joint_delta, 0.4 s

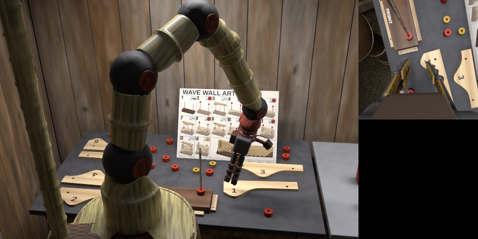R joints 50 11 45 94 19 38 -135, 372 -321 120, 8 22 -97, 93 -36 0, 49. Torso joints 288. Camera -888 -145 1015, 88 1 -47, -2 -100 -4

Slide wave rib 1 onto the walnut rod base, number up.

R490599469391354479528515
